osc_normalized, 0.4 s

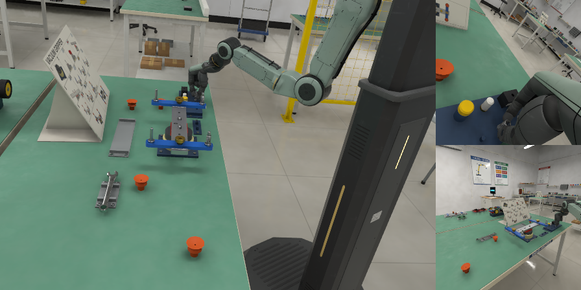R 603 183 843, 5 0 -100, 99 13 5, 0, tips 19 44 148, 21 71 150, 8 52 86, -13 48 76. Base. Camera -626 1004 1432, 69 -54 -48, -56 -82 11

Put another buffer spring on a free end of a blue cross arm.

[-0.001, 0.000, 0.078, 0.000, 0.000, 0.000, 0.99, 0.000, 0.000, 0.000, 0.000, 0.000, 0.000, 0.001, 0.005, -0.035, 0.000, 0.007, -0.028, 0.000, 0.000, 0.000]
